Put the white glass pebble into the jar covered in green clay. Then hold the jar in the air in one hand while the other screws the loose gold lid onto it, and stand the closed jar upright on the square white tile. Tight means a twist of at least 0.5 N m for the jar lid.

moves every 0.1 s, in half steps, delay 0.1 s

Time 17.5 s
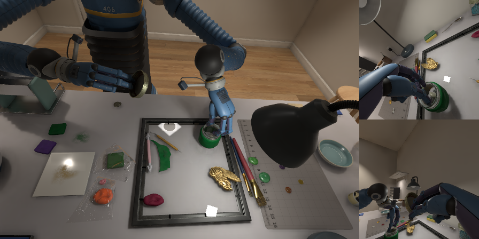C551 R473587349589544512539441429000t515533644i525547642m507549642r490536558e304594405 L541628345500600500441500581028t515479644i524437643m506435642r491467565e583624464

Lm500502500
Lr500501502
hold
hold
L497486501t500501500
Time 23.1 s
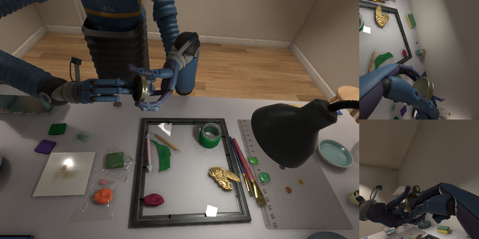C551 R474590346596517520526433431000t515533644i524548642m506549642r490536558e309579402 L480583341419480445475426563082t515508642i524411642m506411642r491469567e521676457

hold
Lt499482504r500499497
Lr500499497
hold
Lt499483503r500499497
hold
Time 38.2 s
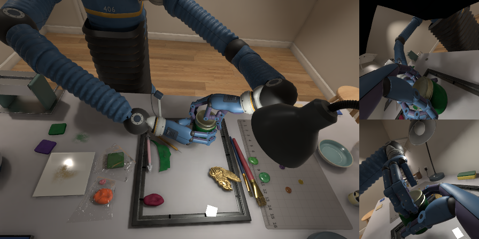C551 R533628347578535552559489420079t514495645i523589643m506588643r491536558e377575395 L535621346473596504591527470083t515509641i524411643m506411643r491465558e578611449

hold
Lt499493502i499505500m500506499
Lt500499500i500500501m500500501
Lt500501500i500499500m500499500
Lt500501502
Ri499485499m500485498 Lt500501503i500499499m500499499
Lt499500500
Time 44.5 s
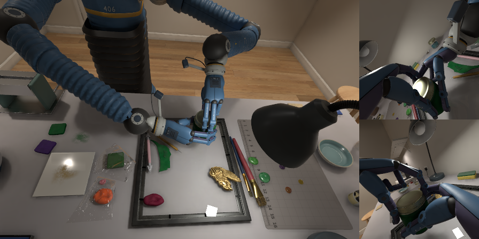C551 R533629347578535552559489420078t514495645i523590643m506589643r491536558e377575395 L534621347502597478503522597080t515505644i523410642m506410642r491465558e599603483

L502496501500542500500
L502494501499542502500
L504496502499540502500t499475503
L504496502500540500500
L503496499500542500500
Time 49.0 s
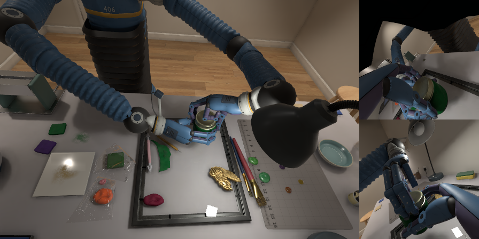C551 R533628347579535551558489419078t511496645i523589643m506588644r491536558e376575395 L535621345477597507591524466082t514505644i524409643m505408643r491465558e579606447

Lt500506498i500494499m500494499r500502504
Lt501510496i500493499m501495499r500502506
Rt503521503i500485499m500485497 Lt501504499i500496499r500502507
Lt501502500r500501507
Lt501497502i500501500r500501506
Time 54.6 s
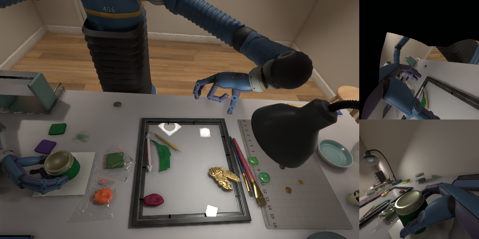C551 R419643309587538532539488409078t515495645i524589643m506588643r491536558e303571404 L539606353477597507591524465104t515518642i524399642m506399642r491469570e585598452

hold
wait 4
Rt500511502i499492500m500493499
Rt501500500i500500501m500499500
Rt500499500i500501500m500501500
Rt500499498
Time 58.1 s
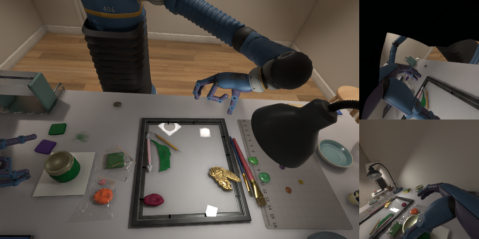C551 R409617306589534530536488407111t515478640i523605642m506605642r491531570e296555409 L539606353477597507591524465104t515518642i524399642m506399642r491469570e585598452

hold
hold
hold
hold
hold
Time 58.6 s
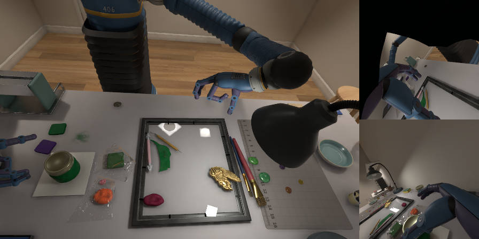C551 R409617305589534531536488408111t515478640i523605642m506605642r491531570e296555409 L539606353477597507591524465104t515518642i524399642m506399642r491469570e585598452

hold
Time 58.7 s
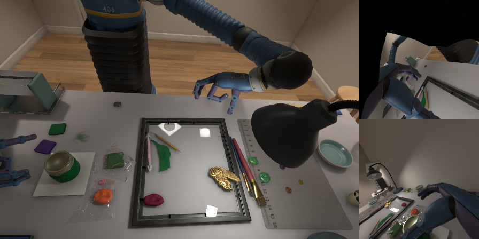C551 R409617305589534531536488408111t515478640i523605642m506605642r491531570e296555409 L539606353477597507591524465104t515518642i524399642m506399642r491469570e585598452

hold
hold
hold
hold
hold
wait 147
done
